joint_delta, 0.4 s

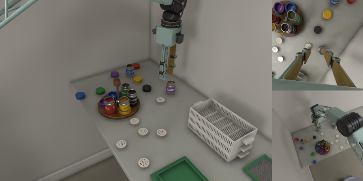R joints -10 59 62 0 60 77, 1010 179 138, -3 0 -100, 92 39 -3, 60. Torso joints 166. Camera 406 -578 694, 40 72 -57, 86 -50 -3

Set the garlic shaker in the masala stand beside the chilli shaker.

R503535444498507498500
